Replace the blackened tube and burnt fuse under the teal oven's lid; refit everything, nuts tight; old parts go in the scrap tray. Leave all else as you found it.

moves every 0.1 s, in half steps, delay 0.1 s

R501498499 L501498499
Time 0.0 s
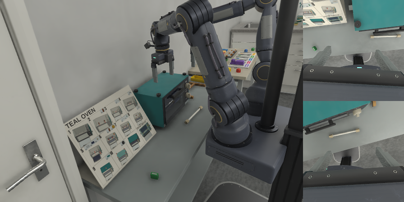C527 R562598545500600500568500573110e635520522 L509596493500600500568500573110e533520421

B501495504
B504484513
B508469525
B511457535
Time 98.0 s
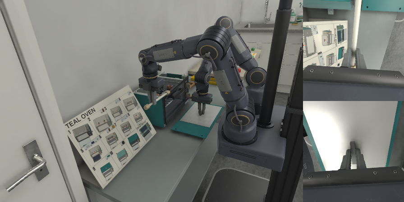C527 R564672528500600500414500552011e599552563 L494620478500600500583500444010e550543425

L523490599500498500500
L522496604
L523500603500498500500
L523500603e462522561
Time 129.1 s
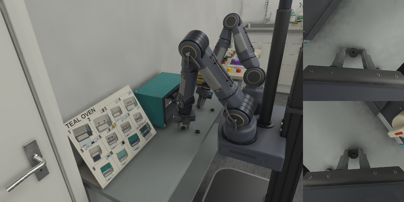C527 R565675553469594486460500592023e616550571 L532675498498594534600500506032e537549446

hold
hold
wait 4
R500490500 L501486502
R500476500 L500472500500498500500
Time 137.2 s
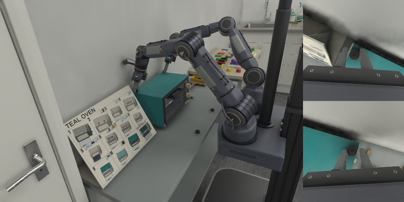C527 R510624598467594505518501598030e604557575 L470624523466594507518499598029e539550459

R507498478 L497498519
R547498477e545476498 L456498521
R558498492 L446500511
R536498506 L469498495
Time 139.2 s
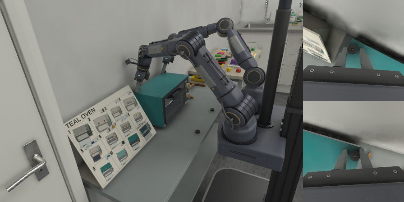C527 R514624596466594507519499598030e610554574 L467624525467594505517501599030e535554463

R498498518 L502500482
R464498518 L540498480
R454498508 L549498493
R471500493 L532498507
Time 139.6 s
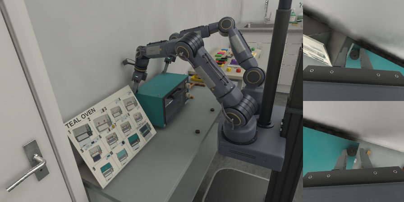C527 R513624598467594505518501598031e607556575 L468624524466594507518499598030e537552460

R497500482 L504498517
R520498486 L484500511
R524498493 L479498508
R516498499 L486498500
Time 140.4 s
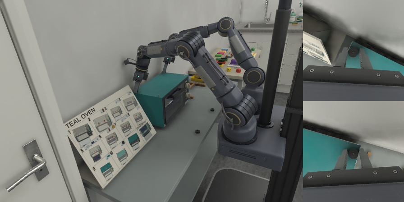C527 R512625597466594506519500598029e607555574 L468624525466594506518500598029e537552461

R502498499500500500471 L502500499500502500471
hold
L502498499500500500500
hold
hold
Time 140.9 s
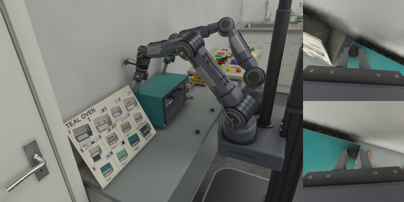C527 R512625597467594506519500598024e607555574 L468624524466594506518500598022e536552461

hold
R500498500500508500500 L503498500500508500500
R500498500500524500500 L503498500500524500500
R500498500500528500500 L503498500500528500500
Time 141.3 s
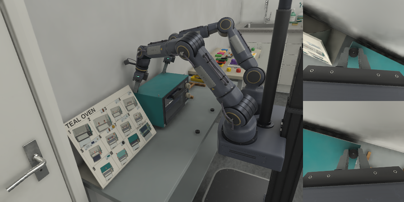C527 R512625597467594508523500597023e607555573 L468624524467594507522500597022e536552460

hold
L503498500500506500500
hold
hold
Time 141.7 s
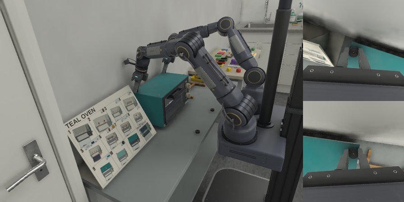C527 R512625597468594511532500595023e606554572 L468624524468594511532500595022e536552459

R502498499500518500500 L503498500500518500500
R500498500501534502500 L503498500500534500500
R500498500501540502500 L503498500500542500500
R502498499500540500500 L503498500500542500500
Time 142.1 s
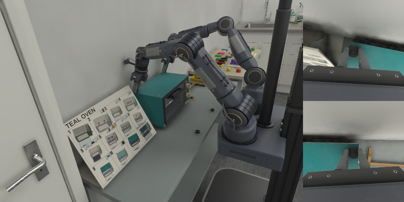C527 R512625597471594517550500587023e605553569 L468624525470594517550500587022e534552455

R502498499500542500500 L503498500500542500500
R502498499500542500500 L503498500500542500500
R502498499500542500500 L503498500500542500500
R502498499501544502500 L503498500500542500500
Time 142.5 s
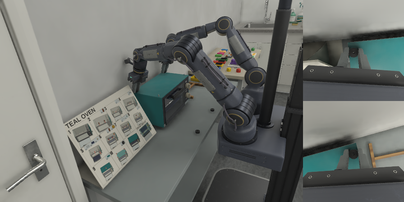C527 R513625597476594524570500572023e602552566 L468624525475594524570500572022e532553452

R502498499501544502500 L503498500500544500500
R502498499498540501500 L503498500500542500500
R502498499498528501500 L503498500500528500500
hold
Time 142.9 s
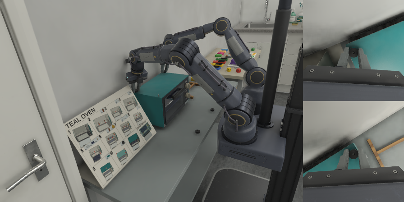C527 R513625598483594529586500551023e598553562 L468624525483594529586500551023e529556449

hold
R500498497500504500522 L503498500500504500521
Re496504505
hold
hold
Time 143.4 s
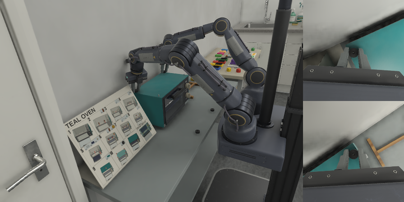C527 R513625598484594530587500549023e597553562 L468624525483594530587500549023e528556448

hold
hold
R503498500 L500496497
R503486500 L502486496
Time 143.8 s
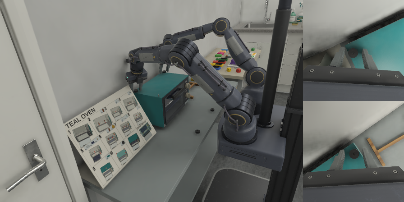C527 R512624597484594530588500548045e597553562 L468624525484594530588500548044e528556448

R508474497 L507474495
R521460485497498500500 L525464487499498498500
R541456471496494498500 L549462476498494497500
R566470454495490496500 L574472463495490496500
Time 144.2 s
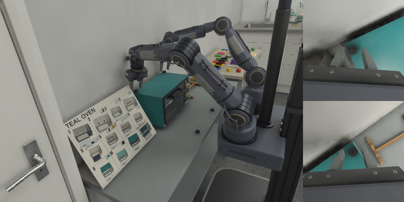C527 R514620596484594529588500548045e600551562 L470620524484594529587500549044e530554447

R584490442494488495500 L592488453494486495500
R591500439493486493500 L598496448493486493500
R591502439493486493500 L598500448493486493500
R590510437493486493500 L599508450493486493500
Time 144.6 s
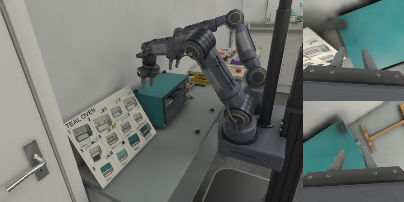C527 R533616583485596523582499557045e620542558 L491616513485596523582498558044e546543435

R587520436493486493500 L598514451491486491500
R582532440491484491500 L592528453491486491500
R578544441491484491500 L589542457491484491500
R572558442491484491500 L583556462491484491500
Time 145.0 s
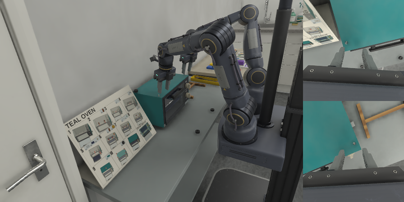C527 R550621571488598517576498565045e631539557 L510620504488598517576498565044e555540429

R566568444491484491500 L577566463491484491500
R558574450493486493500 L569574469493486493500
R554578452493486493500 L564580473493486493500
R554580452493486493500 L564584473493486493500
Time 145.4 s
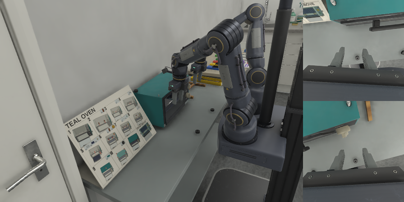C527 R564635559492599510568498574045e637539556 L526634496492599510567498574044e559539427

R553580453493486493500 L562582474493486493500
R552582452493486493500 L562582474493486493500e467510533
R550580453493486493500 L560582475495488493500
R546574458494488495500 L554578477495488493500
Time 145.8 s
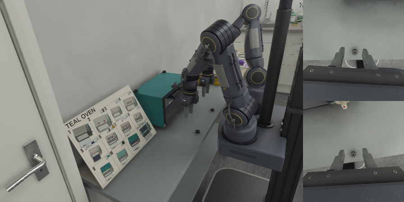C527 R575654549497600504559499581045e631539557 L540653490496600503559499581044e554540433

R539568465495490496500 L545570481494488495500
R522550480496494498500 L528550488
R510532490 L514532495
R505514497 L504514499
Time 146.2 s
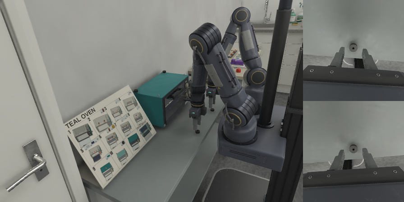C527 R583668542500600500553500585045e619542558 L549668486500600500552500585044e546543445

L502504499
hold
hold
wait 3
L499498498
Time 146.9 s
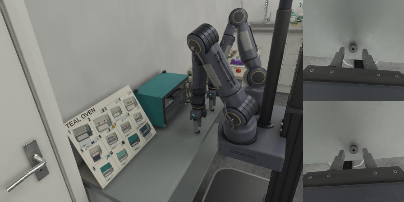C527 R584670541500600500553500585045e617542558 L550670486500600500552500585044e545544447

hold
hold
hold
R500510500500498500500 L503510500
R501520502 L504522499
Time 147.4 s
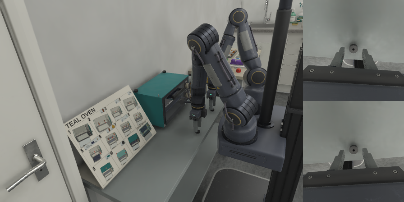C527 R584671541500600500553500585045e615543558 L549670486500600500552500585044e545544448

R503524500 L502526499
R503522498 L502522499
R502514499 L503512498
R502504499
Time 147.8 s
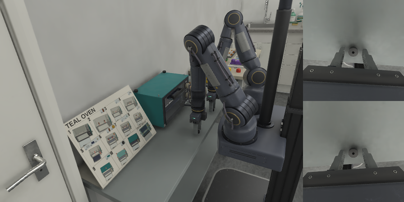C527 R584675542500600500552500585045e610544557 L550675486500600500552500585044e543546453

hold
R502498499500500500460 L500500500500500500460
R502498499500500500460 L500500500500500500460
R500500500500500500460 L502500499500500500460
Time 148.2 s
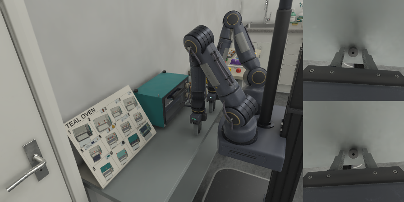C527 R584676542500600500552500585045e609545557 L550676486500600500552500585044e543546454

L502498499
L502498499500500500472
R502498499500500500470
hold
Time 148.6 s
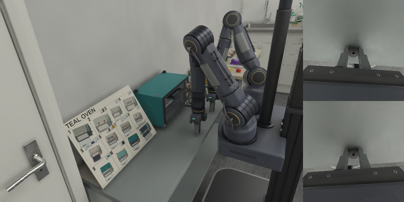C527 R584676542500600500552500585024e609545557 L550676486500600500552500585023e543546454

hold
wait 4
R502488499 L500488500
R500472500 L498474501
R495454506500496500500 L491454504
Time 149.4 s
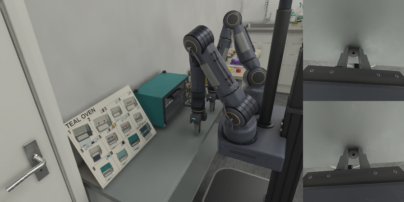C527 R584674542500600500552500585023e613544558 L550674486500600500552500585023e544545451

R486440515500492500500 L479436508500498500500
R474432526500486500500 L463426514
R464428532500480500500 L451424517500498500500
R457422540500476500500 L444420522500496500500
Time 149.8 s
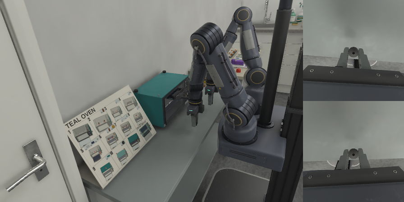C527 R580663545500600500547500588023e625541559 L545662488500600500552500586023e548542439

R455420541500474500500 L444420522
R455418541500474500500 L444422522500498500500
R454416542502474499500 L446422521500498500500
R453414545503474500500 L443420520500498500500
